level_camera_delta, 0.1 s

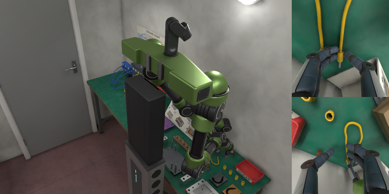R 536 1259 1090, 5 96 29, -99 0 17, 29, tips 0 -24 145, 12 22 147, -12 22 146. L 487 1313 1231, 1 100 7, -99 0 14, 12, tips 0 15 146, 12 -13 146, -12 -14 147. Base. Camera 2150, 0 57 82, 100 1 0

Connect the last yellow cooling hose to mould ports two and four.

R500500500500500500499t500500500i500500500m500500500 L498503500500500500498t500500500i500504500m500501500
